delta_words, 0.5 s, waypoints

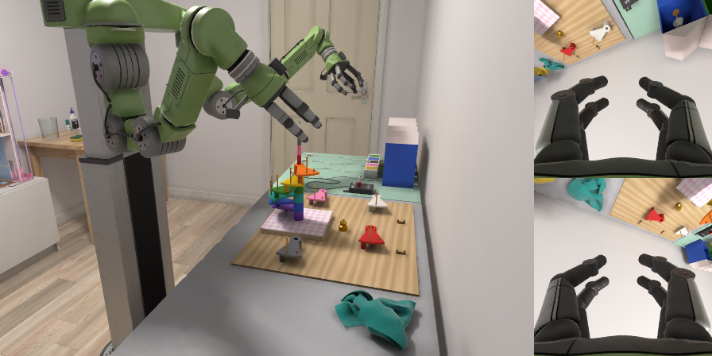R 72 143 755, 70 70 14, -19 -1 98, 44, tips 18 -30 146, 18 30 146, -18 29 146, -18 -30 146. L 317 135 1462, 46 71 -53, 76 -1 65, 43, tips 18 30 147, 18 -29 146, -18 -30 147, -18 30 146. Base. Camera 1310, 0 31 95, 100 1 0

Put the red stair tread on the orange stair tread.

R right 4 up 3 away 11 tipnear 1 close 1t500500500i500500500m500500500r500500500 L right 4 down 5 away 11 tipnear 1t500500500i500500500m500500500r500500500 B499608501
